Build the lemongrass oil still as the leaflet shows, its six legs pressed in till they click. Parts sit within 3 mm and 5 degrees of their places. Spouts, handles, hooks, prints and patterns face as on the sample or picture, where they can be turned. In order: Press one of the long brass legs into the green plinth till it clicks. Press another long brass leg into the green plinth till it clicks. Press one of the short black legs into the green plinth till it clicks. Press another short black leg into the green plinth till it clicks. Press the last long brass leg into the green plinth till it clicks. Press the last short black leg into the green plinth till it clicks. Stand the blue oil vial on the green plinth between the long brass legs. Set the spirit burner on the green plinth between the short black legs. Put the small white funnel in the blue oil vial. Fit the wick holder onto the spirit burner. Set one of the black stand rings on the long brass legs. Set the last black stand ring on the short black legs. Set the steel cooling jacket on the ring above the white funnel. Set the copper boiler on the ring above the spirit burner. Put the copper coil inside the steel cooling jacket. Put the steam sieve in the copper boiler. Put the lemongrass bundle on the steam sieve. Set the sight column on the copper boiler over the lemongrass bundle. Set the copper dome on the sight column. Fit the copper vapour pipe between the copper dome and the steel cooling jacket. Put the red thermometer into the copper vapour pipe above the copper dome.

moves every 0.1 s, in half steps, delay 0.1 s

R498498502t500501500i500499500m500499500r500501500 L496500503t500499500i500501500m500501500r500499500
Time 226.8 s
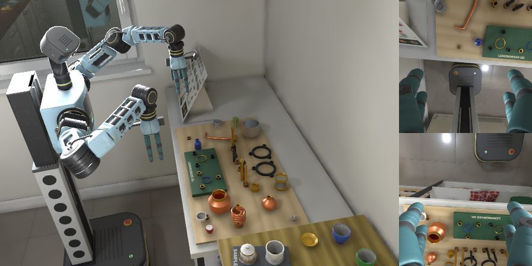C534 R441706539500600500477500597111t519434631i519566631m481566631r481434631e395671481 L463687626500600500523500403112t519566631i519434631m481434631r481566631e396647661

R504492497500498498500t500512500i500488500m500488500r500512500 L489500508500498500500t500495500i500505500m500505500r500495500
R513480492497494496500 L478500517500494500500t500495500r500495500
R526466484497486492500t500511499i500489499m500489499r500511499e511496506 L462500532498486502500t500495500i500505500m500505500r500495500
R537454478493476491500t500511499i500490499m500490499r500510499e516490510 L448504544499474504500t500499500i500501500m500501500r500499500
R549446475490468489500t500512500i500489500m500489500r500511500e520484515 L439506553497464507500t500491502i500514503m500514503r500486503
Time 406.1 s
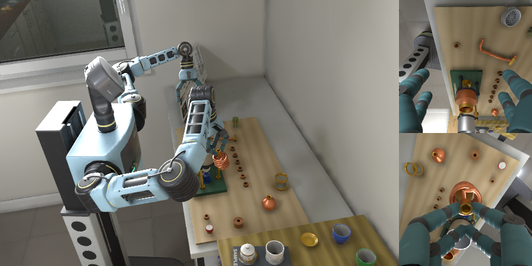C534 R497696522512599507419514444009t519488629i519514630m481505630r481496630e473665447 L472716645504594466599500514100t518559631i519442631m481442631r481558631e398680641

R437488635494496513500e478458638
R443500631493496514500e466458638
R453508619490496516500i500458467e456468635
R470512595494498513500e460486611
R484512564
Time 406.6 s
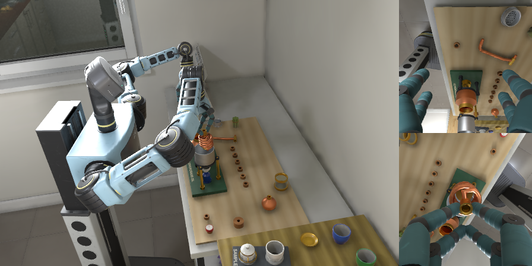C534 R485694548503600502419504441009t519488629i519513630m481505630r481496630e469657474 L472716645504594466599500514100t518559631i519442631m481442631r481558631e398680641

R495508534
hold
hold
hold
hold
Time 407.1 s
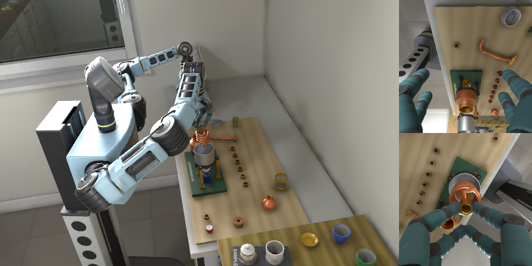C534 R484696557500600500419500441009t519488629i519513630m481505630r481496630e466657483 L472716645504594466599500514100t518559631i519442631m481442631r481558631e398680641

R496502499500496500500
R497506497498494499500
hold
hold
hold
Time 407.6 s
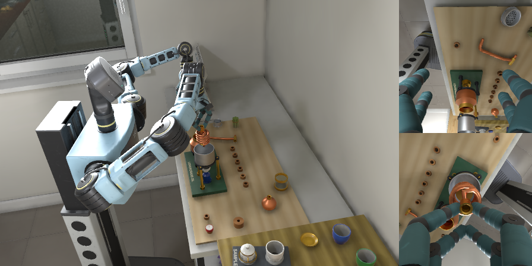C534 R484696557500600500421500439009t519488629i519513630m481505630r481496630e466657484 L472716645504594466599500514100t518559631i519442631m481442631r481558631e398680641

hold
hold
R498516499497496501500
R497534501497492503500
R496550501495490502500
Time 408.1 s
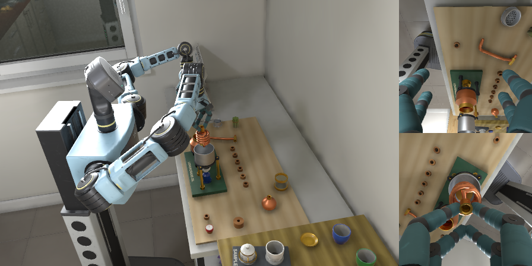C534 R484697557500600499421500438009t519488629i519513630m481505630r481496630e466658484 L472716645504594466599500514100t518559631i519442631m481442631r481558631e398680641

R496554501495490502500
R496556501496488501500
R496554501496488501500
R496538499e508528507
R496520499e504520506
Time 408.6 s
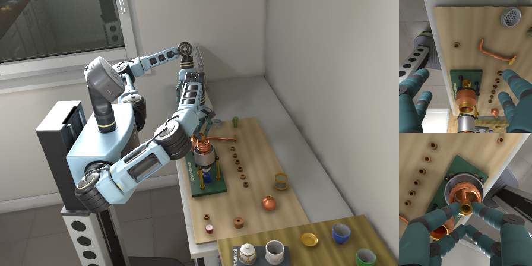C534 R483708557498600496426496433009t519488629i519513630m481505630r481496630e467662485 L472716645504594466599500514100t518559631i519442631m481442631r481558631e398680641

hold
hold
Rt500526485i500458466
hold
hold
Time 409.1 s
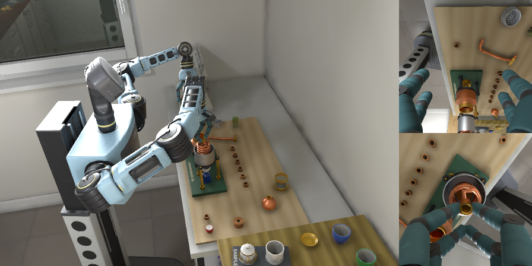C534 R483711557498600495427496431009t519488629i519513630m481505630r481496630e468665485 L472716645504594466599500514100t518559631i519442631m481442631r481558631e398681641

hold
hold
hold
hold
hold
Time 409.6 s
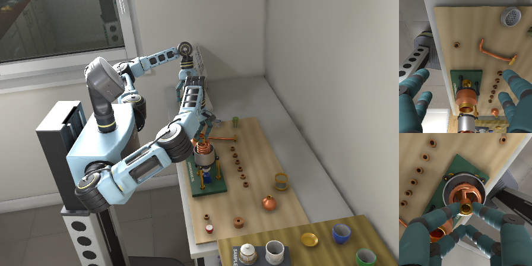C534 R483711557498600495427496431009t519488629i519513630m481505630r481496630e468665485 L472716645504594466599500514100t518559631i519442631m481442631r481558631e398681641

R499500496
R500502494
R500504494
R499504496
R499506497
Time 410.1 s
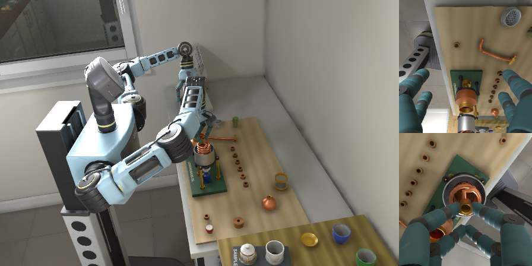C534 R484711557498600495427496431009t519488629i519513630m481505630r481496630e468665485 L472716645504594466599500514100t518559631i519442631m481442631r481558631e398681641

R498508499
R496512499
R496512499
R496514499
R496516499499500497500
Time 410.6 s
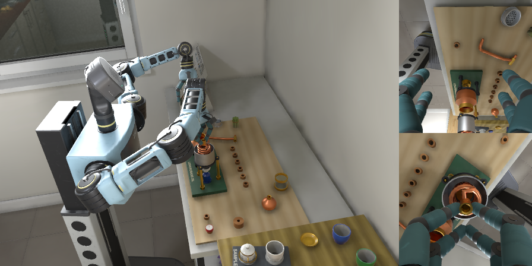C534 R484713557498600495427496431009t519488629i519513630m481505630r481496630e469666485 L472716645504594466599500514100t518559631i519442631m481442631r481558631e398681641

R494518498
R494518498
hold
hold
Ri501458465
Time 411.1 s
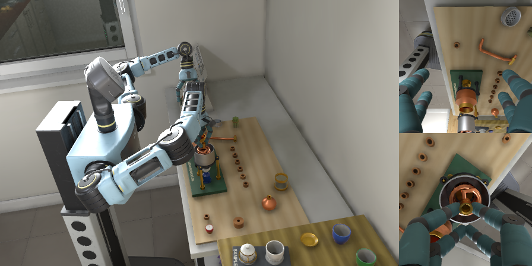C534 R483717557499600495427496431009t519488629i519513630m481505630r481496630e469667485 L472716645504594466599500514100t518559631i519442631m481442631r481558631e398681641

hold
hold
R499500497t500514494i500475486m500478486r500523486 L510498489502502501500t500488500i500512500m500512500r500488500
Rt500501500i500500501m500501500r500501500 L525500481504504499500
Rt500498500i500502500m500502500r500498500 L553506467506512500500t500488500i500512500m500512500r500488500
Rt500496500i500504500m500503500r500496500 L577516459511522499500t500488500i500512500m500512500r500488500
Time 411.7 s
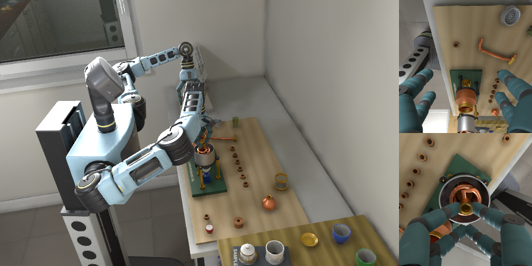C534 R483717557499600495427496431010t519487629i519514630m481506630r481495630e469667485 L473716644504594467599500513083t518549631i519450631m481450631r481550631e399680641

Rt500489500i500510499m500514500r500484500 L599532458515532501500t500488500i500512500m500512500r500488500
Rt500474501i500525500m500527501r500472501 L612548462519536500500t500488500i500512500m500512500r500488500
R498490489500502500500t500467501i500532500m500537501r500463500 L613568479520540498500t500494500i500511500m500511500r500489500
R496478475502506501500t500466501i500534500m500538500r500462500 L604584498522540497500t500496499i500507499m500507499r500493499
R496470450507516504500t500481500i500521500m500527499 L587598523521542494500t500496500i500504500m500504500r500496500
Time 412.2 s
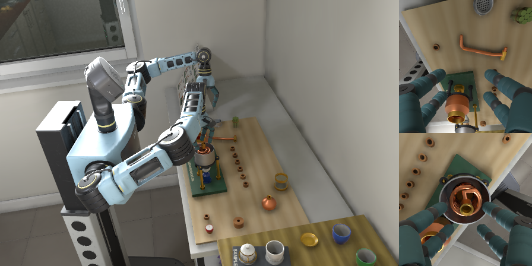C534 R484717557499600495427496432058t519462631i519537631m481531632r481469632e469667484 L492723638497597476600501493050t518533631i519467631m481466631r481534631e418682645

R495466422512526508500 L567606544522542493500t500495499i500507499m500507499r500493499
R496468399516534510500 L543608567522542491500t500489498i500515497m500515497r500485497
R496470382518540510500t500499500m500503500 L518604582522542491500t500497500i500505500m500505500r500495500
R494474375520544511500 L494592593522538491500t500503501i500495501m500496501r500504501
R493478371520546511500 L477574593520534490500
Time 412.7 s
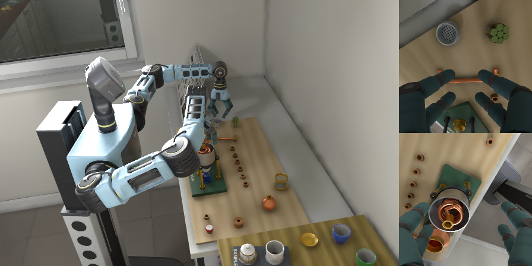C534 R483711543495600503417498445098t519443631i519557631m481557631r481443631e474665465 L505744647496599490594500465029t518524630i519479629m481479630r481521629e431686644

R493480371520546509500r500499500 L471554579515526493500i500494501
R494484369520546509500 L471534560511518493500
R494486369521546507500 L480518535
R494488369521546505500 Lr500501500
R494490375520544503500 L494502506
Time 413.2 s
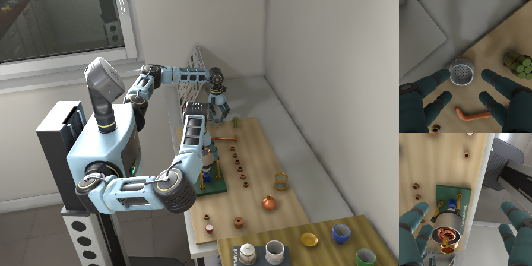C534 R483707518494598520404500473099t519442631i519557631m481558631r481442631e470668433 L502755662499600499586500449042t518529631i519471631m481472631r481528631e428686644

R493492385518540502500
R494496407514532503500
R494500430510522501500
R496502456
hold
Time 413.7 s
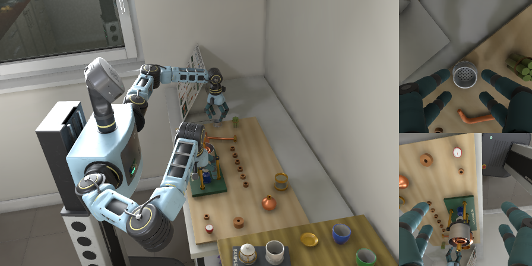C534 R482706497500594534400500498099t519442631i519557631m481558631r481442631e456673410 L501755662500600500586500449042t518529631i519471631m481471631r481529631e428686644

hold
hold
hold
L497508497
L497518497
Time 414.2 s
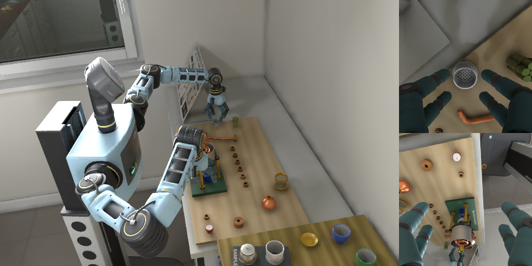C534 R482706495500594534400500500099t519442631i519557631m481558631r481442631e453674408 L501755663500600500586500449042t518529631i519471631m481471631r481529631e428686644

L497526497
L499528497
L499524497
L499520497
hold
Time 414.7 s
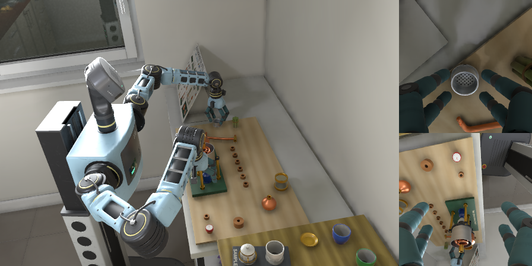C534 R482706495500594534400500500099t519442631i519557631m481558631r481442631e453674408 L501760662500600500586500449042t518529631i519471631m481471631r481529631e429686644

hold
hold
hold
L498498499t500494500i500506500m500506500r500494500
Lt500488500i500512500m500512500r500488500
Lt500488500i500512500m500512500r500488500
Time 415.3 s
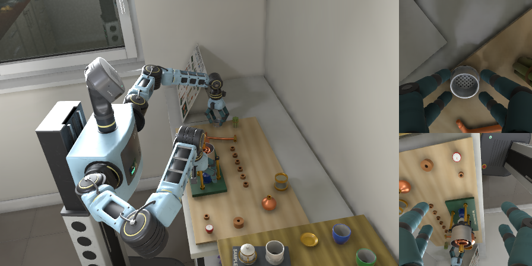C534 R482706495500594534400500500099t519442631i519557631m481558631r481442631e453674408 L501762662500600500586500449036t518526631i519474631m481474631r481526631e429687644

Lt500498499i500503499m500503499r500497499
Lt500497498i500507497m500507497r500494497
Lt500493497i500513495m500513495r500488495
L496496499t500490497i500515495m500515495r500485495
L497482497
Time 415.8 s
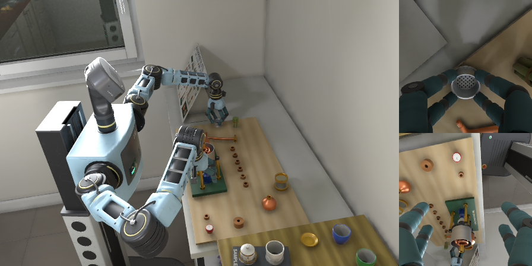C534 R482706495500594534400500500099t519442631i519557631m481558631r481442631e453674408 L501762662500600500586500449021t519519630i519482630m481481630r481519630e429687644

L497466497
L498442493
L494422485
L488408460
L478404433499500502500
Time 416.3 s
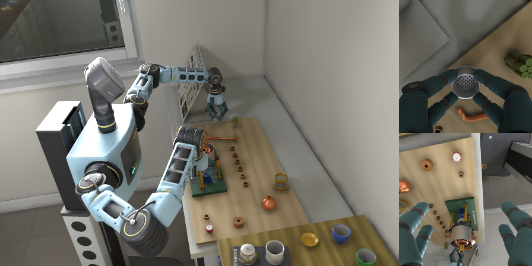C534 R482706495500594534400500500099t519442631i519557631m481558631r481442631e453674408 L501753661500600500586500449020t519518630i519482630m481482630r481518630e427685644

L471406406e461488504
L467414387
L465422378
L463432373
L460438368
